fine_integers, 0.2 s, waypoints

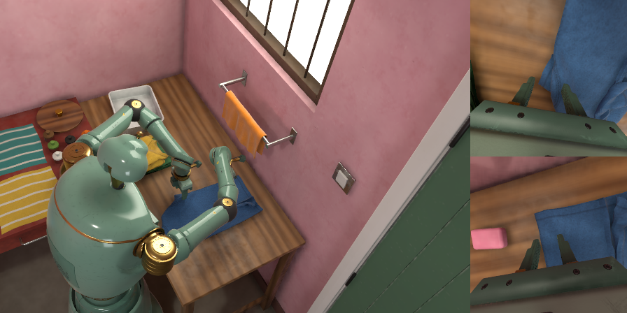R 653 -9 37, 31 -7 -95, -22 -98 0, 34. L 435 60 51, 0 1 -100, -24 -97 -1, 54. Base. Camera -279 -791 1672, 49 41 -77, 74 -67 12
65333,-911,3675,30506,-3341,4956,3432,43450,6016,5133,-31092,3740,-10,5392,0,0,0

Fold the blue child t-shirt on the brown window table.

65409,-773,2504,30579,-3362,4857,3432,43558,5803,3476,-31106,3690,-47,5392,-1,1,6
